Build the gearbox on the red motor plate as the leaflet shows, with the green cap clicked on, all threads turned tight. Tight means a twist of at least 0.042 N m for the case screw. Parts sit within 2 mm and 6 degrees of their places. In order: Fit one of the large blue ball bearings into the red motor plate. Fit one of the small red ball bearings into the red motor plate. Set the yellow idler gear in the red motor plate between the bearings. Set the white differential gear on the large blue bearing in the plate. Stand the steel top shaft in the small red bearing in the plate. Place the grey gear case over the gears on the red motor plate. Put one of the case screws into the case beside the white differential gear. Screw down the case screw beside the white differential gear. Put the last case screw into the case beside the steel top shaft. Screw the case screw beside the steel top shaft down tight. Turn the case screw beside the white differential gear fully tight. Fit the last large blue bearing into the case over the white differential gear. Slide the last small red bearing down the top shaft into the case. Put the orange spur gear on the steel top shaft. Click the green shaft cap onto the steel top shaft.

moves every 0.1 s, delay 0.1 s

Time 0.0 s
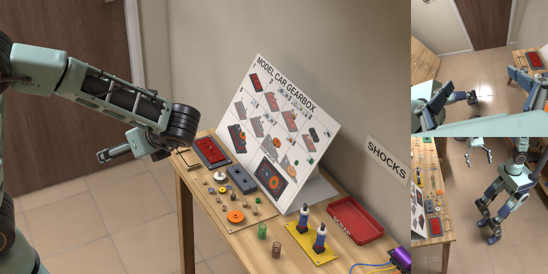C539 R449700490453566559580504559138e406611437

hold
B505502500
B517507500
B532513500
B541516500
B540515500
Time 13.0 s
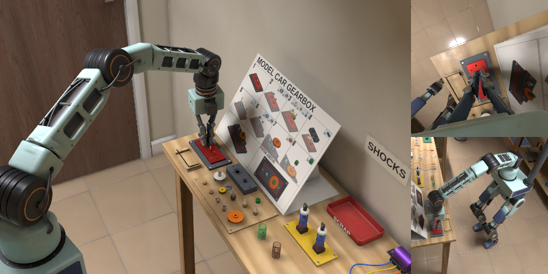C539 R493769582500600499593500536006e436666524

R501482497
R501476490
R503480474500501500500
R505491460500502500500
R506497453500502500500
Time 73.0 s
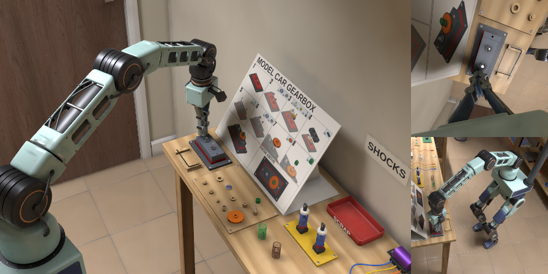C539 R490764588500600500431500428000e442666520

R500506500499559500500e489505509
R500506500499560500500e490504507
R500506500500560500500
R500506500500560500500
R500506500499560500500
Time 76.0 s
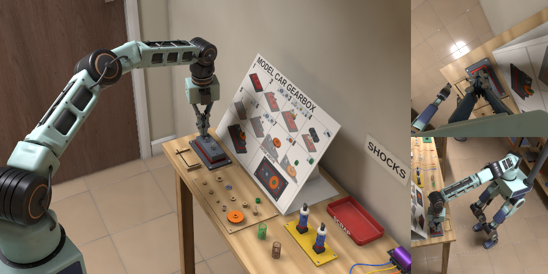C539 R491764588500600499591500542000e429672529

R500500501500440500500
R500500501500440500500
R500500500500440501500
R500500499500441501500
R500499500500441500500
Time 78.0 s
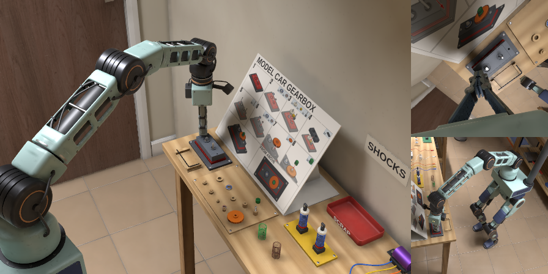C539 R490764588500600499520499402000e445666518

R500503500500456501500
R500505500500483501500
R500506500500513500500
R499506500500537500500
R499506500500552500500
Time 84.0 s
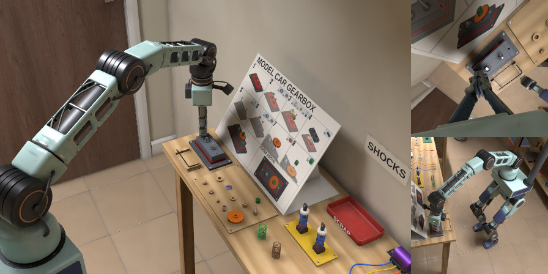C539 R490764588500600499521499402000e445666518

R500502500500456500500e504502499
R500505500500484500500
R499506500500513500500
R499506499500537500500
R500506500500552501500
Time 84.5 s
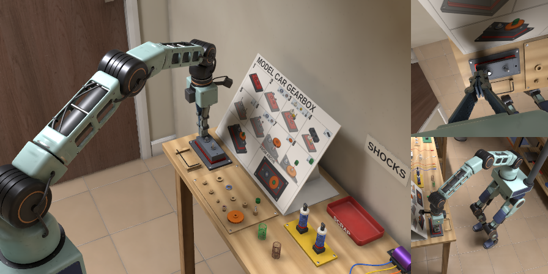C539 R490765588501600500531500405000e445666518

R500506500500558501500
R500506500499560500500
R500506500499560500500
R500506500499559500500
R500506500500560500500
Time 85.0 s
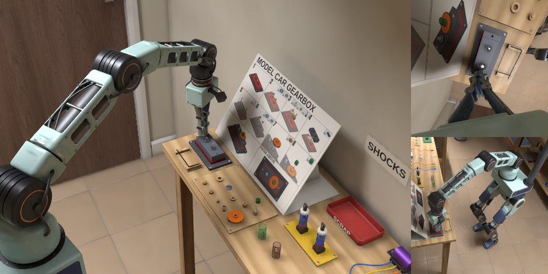C539 R490765588500600500431500427000e442667521

R500506500500560500500
R500506500500560500500e490503508
R500506500499559500500e489505509
R500506500499560500500e490506508
R500506500499559500500e492506506
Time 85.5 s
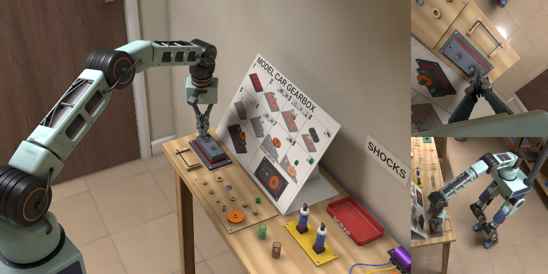C539 R490765588500600500404500527000e437668524

R500506500500560500500e492505507
R500506499500558500500
R500506499500559500500
R500506499499560500500
R500506499499560500500
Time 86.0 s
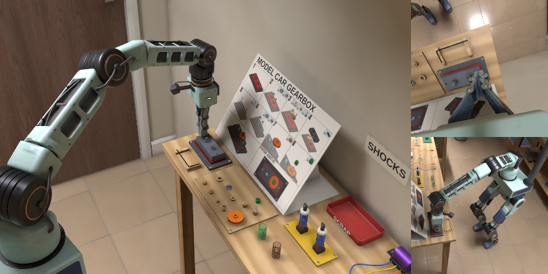C539 R490765588501600500480500598000e433669527

R500506499499560500500
R500506499500559500500
R500506499500559500500
R500506499500560500500
R500506499499559501500e493511506
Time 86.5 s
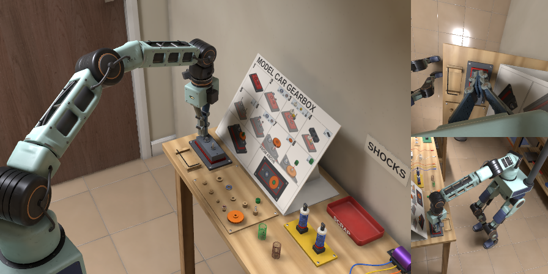C539 R490765588501600500578499563000e430671529

R500506499499560501500
R500506499499559500500
R500506499499558500500
R500505499499554500500
R500501500499536500500
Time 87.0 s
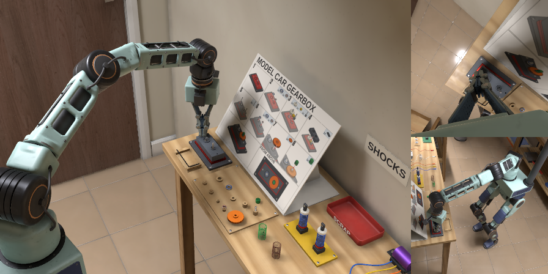C539 R491765588500600500593500463000e427675531

R500497500499512500500
R500492500500491500500
R500489500501481500500
R500493500500485500500
hold
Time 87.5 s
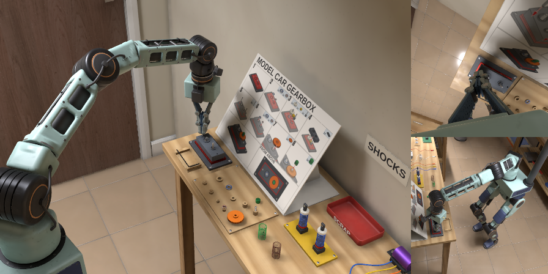C539 R491761588500600499595500470000e427673530

hold
R500500500
R500499500500500500530
R500498500
R500495500
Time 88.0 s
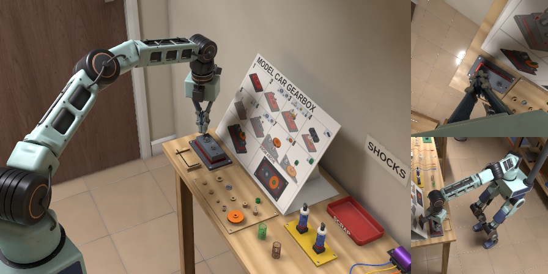C539 R491761588500600499596499471005e427673530

R501486497500499500500
R504478491500496500500
R510481478500491500500
R516492465500486500500e498478492
R519499459500483500500e500480491
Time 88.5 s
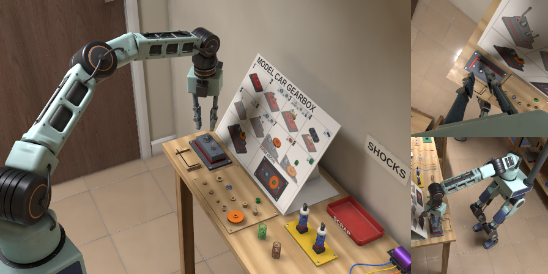C539 R496754577500600499599500486030e427664527

R519501459500482500500e505482489
R520501458500482500500e508483488
R520501459500482500500
R519501459500482500500
R519502458499482500500
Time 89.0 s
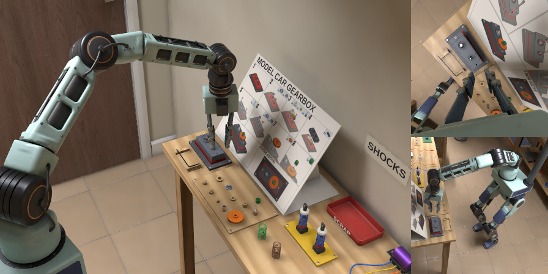C539 R506754557500600500599500517030e431654520

R519501459499482500500
R519501459500483500500
R519502459500483500500
R520502458500482500500
R519502459499482500500
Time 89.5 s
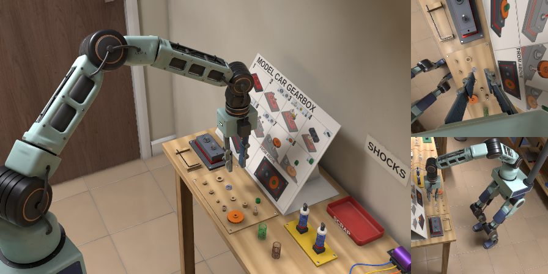C539 R516755534500600500587500549030e439649511

R519500459499483500500
R518501459500483500500
R519502460500483500500
R517506465500485500500
R513511473500488500500
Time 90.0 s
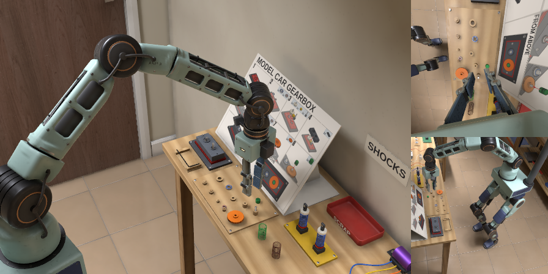C539 R527757511499600500566501575030e449647501

R507513485500493500500e508506498
R503511494e503506503
R500507499e500503502
Re499501501
hold
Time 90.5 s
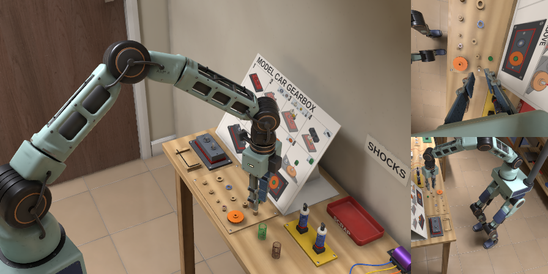C539 R528761508499600500563501578030e452649500

hold
hold
hold
R500503501500500500486
R500507501
R500510500
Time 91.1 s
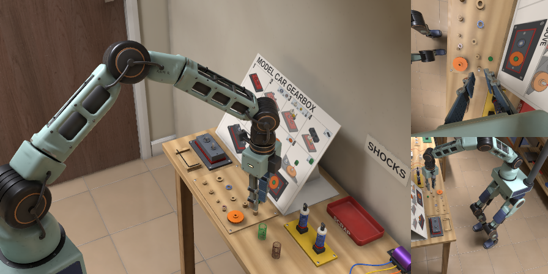C539 R528762508500600499563501578019e452650501

R500511500
R500510500
R501507500
R500503500
R500501500
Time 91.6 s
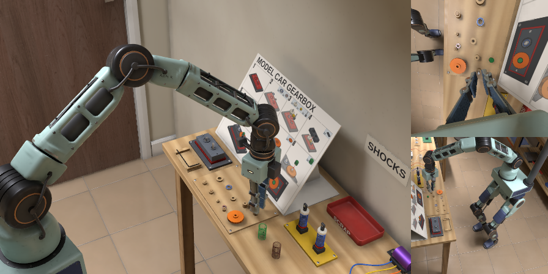C539 R528767508499600499563501578016e453652501

hold
hold
R500500500500500500484
hold
hold
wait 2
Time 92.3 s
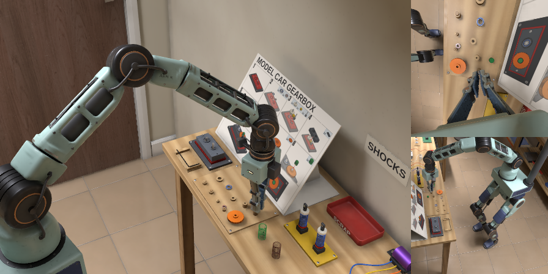C539 R528767508499600500563501578006e453652501

hold
R500495500
R500486500
R499477503500498500500
R497471508499494500500
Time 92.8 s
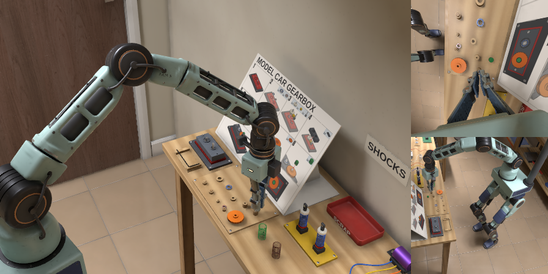C539 R528763508500600500563501578005e451649500

R491475520499488500500
R485486534500480500500
R481495543500473500500
R481499545500472500500
R481499546500472500500
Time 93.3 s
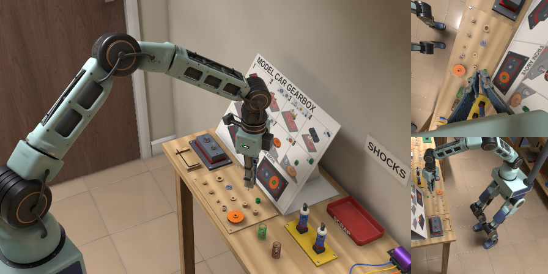C539 R521754524500600499533501594005e445645504

R480499545500472501500
R480499545501472500500
R481500544501472500500
R481499545501472500500
R481499545500473500500
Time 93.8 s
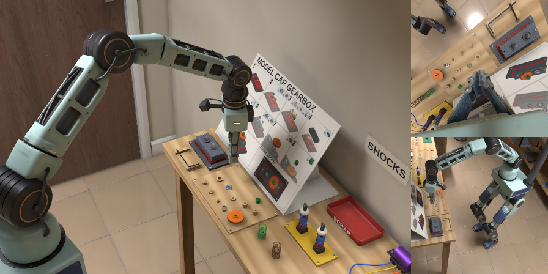C539 R510754549500600499480501598005e441648509

R483502540500476500500
R486508532501480500500
R491511522501486500500
R496511510
R499508503500498500500
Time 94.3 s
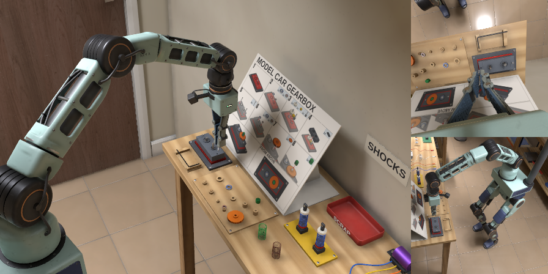C539 R503757566500600499446501584005e440654514

R500504500
hold
R500500499
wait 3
R500501500
R500503500
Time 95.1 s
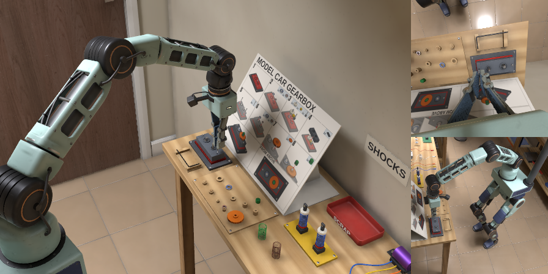C539 R503758566500600499445501584005e440654515

R500505500
R500506500
R500505500
R500505500
R500505500
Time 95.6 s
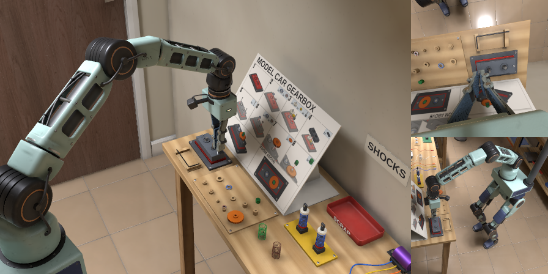C539 R503761566500600499445501584005e441655515

R500505500
R500505500
R500506500
R500505500
R500505500
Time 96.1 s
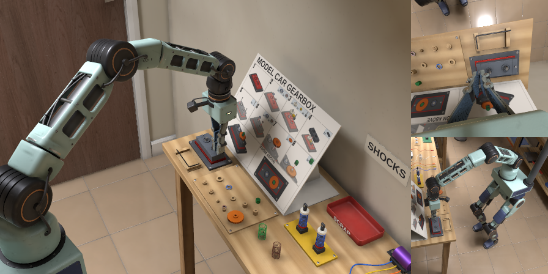C539 R503764566500600499445501584005e441657516

R500503500
hold
R500500500
hold
hold
R501500499500523500500e494503506
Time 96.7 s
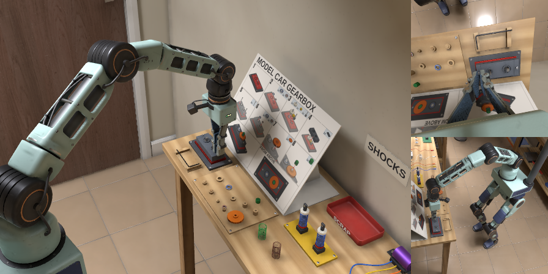C539 R503765566500600499445501584005e441657516

R501500498500546500500
R501500497500554500500
R500500497500554500500
R500500497499554499500
R499500498499555500500
